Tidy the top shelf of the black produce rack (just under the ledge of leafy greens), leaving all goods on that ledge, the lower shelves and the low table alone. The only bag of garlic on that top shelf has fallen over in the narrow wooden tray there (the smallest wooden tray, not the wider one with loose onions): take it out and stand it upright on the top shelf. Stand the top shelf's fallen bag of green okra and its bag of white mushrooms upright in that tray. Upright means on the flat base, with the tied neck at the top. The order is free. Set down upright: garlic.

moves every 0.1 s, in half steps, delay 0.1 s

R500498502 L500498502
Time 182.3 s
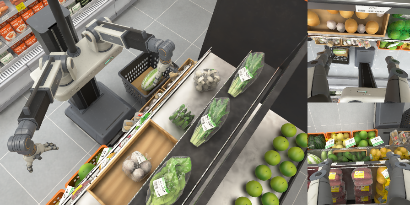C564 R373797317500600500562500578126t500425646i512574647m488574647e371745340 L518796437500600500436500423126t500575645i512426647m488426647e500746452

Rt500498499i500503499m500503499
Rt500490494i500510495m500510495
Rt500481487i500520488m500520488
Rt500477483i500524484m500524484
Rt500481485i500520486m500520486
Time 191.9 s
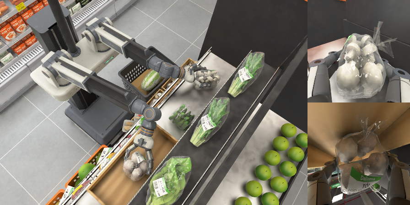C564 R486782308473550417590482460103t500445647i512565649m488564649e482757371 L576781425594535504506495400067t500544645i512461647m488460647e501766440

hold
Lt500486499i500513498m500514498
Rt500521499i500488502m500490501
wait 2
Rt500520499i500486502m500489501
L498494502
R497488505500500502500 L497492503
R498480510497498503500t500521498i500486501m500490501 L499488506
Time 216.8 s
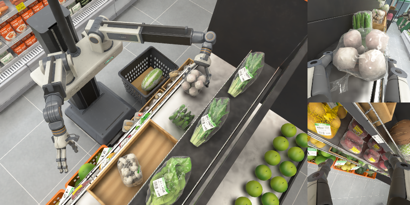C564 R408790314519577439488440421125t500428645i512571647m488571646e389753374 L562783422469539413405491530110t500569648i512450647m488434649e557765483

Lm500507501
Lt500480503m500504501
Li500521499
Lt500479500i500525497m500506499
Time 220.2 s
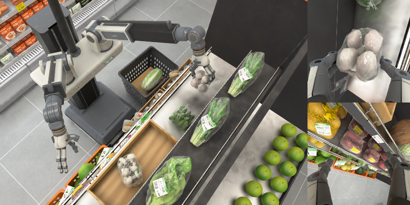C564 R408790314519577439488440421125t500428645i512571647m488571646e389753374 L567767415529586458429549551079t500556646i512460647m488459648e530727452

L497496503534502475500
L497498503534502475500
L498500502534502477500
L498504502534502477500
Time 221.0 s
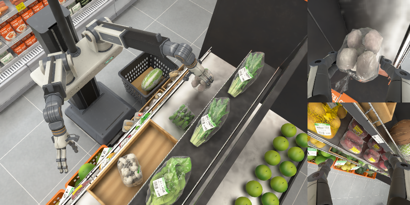C564 R408790314519577439488440421125t500428645i512571647m488571646e389753374 L568769416557582497447540574079t500556646i512460647m488459648e517731433

L496506499524500485500
L494508499521500486500
L495510497521500488500
L495512495518502492500
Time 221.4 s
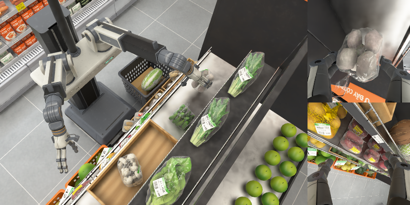C564 R408790314519577439488440421125t500428645i512571647m488571646e389753374 L568771415566575510451533581079t500556646i512460647m488459648e512736426

L495516495516502493500
L495518495513502495500
L497516497511500496500
L498508500
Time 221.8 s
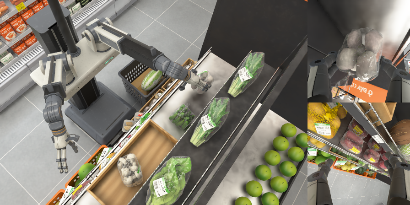C564 R408790314519577439488440421125t500428645i512571647m488571646e389753374 L568775414570569517454525585079t500556646i512460647m488459648e510742421

L498500502
hold
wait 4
L497492503
hold
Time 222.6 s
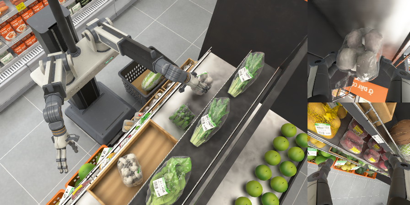C564 R408790314519577439488440421125t500428645i512571647m488571646e389753374 L568777414570569519453524585079t500556646i512460647m488459648e510744420

hold
hold
L497504503
L497514503
L497518503
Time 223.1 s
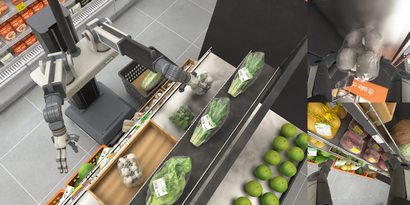C564 R408790314519577439488440421125t500428645i512571647m488571646e389753374 L568777414570569519453524585079t500556646i512460647m488459648e510745420

L497514503
L497510503
L498508502
L498506502
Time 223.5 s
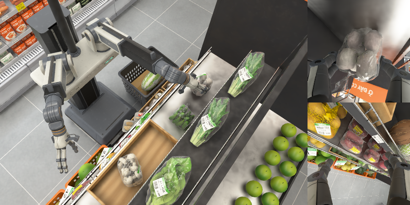C564 R408790314519577439488440421125t500428645i512571647m488571646e389753374 L568781414570568519454524585079t500556646i512460647m488459648e509748420

hold
hold
hold
L502504500t500489501i500514499m500501500
Lt500499500i500500501m500500501
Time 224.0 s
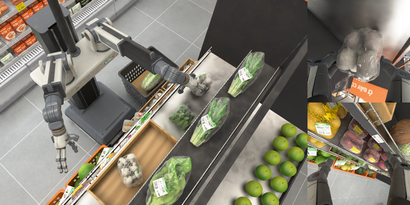C564 R407790315519577439488440421125t500428645i512571647m488571646e389753374 L567781414571568519454524585078t500556646i512460647m488460648e509749420

Lt500502500i500499500m500498500
Lt500502500i500498500m500497500
Lt500503500i500497500m500496500
Lt500505500i500488500m500488500
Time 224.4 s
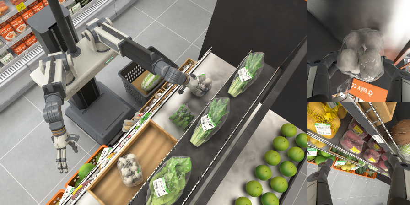C564 R408790314519577439488440421125t500428645i512571647m488571646e389753374 L568782414570568519454524585085t500559645i512458647m488457648e509749420

L498498502t500511499i500478499m500481499
Lt500516499i500478499m500475498
Lt500511500i500482499m500483499
Lt500504501i500488499m500487499
